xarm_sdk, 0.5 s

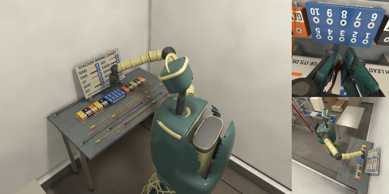R 906 -386 1012, 34 -12 -93, 36 93 1, 14. Base. Camera -263 829 2212, 42 -65 -63, -83 -55 1
arm.set_servo_cartesian([906.5, -385.5, 1012.0, 179.1, 21.0, 158.8])
arm.set_gripper_position(103)
base.move(0.0, 0.0, 0.0)

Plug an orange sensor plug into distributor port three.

arm.set_servo_cartesian([910.5, -398.3, 981.3, 181.0, 22.5, 171.2])
arm.set_gripper_position(5)
